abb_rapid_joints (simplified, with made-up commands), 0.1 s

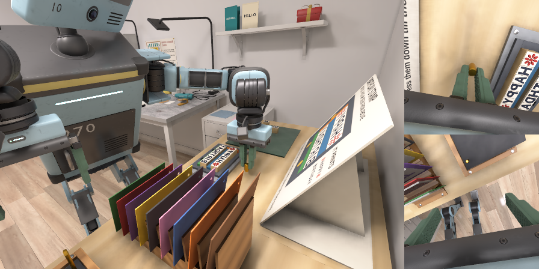R joints 134 43 -85 123 105 -96 82, 407 -159 161, -1 0 -100, 0 -100 0, 110. L joints 109 55 -77 109 84 -94 -25, 496 284 45, 0 0 -100, -98 -21 1, 13. Torso joints 341. Base. Camera 785 -124 366, -70 59 -41, 67 74 -7
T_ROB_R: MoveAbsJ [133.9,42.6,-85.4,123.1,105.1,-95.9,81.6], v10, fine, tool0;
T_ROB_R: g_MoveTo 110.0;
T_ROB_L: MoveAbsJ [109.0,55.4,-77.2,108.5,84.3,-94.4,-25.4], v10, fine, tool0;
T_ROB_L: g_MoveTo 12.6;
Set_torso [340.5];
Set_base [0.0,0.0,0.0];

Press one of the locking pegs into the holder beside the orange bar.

T_ROB_R: MoveAbsJ [134.0,42.6,-85.4,123.1,105.1,-95.9,81.6], v10, fine, tool0;
T_ROB_L: MoveAbsJ [109.1,63.0,-75.2,116.5,86.9,-95.7,-24.9], v400, fine, tool0;
T_ROB_L: g_MoveTo 0.0;
